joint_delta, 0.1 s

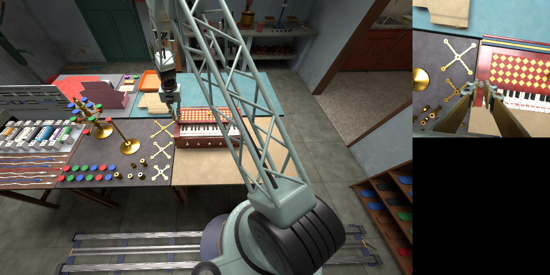R joints -13 53 99 0 27 28, 813 180 229, 0 0 -100, -26 -97 0, 17. Torso joints 341. Base. Camera 50 189 1000, 56 -17 -81, -28 -96 0

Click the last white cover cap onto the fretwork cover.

R500503500500497501491 B500500500
